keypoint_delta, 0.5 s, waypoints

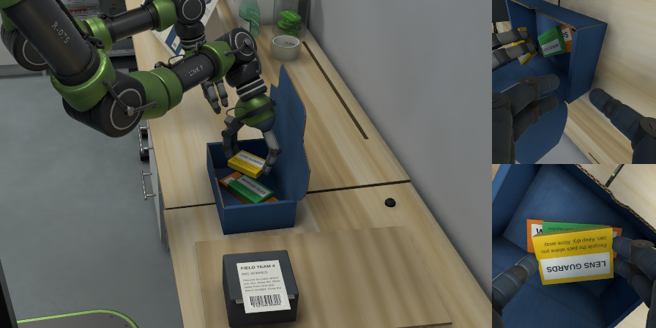R 36 816 1117, -6 99 -8, -80 0 61, 70, tips 0 -43 145, 12 44 147, -12 44 147. L -39 790 1292, 40 68 -61, -15 71 69, 30, tips 0 24 145, 12 -23 147, -12 -23 146. Base. Camera 922, 2 60 80, 100 -3 0

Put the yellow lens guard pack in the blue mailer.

R500550499488500511512500492t500509499i500491500m500492500 L500500500499503503501497497t500500500i500500500m500499500
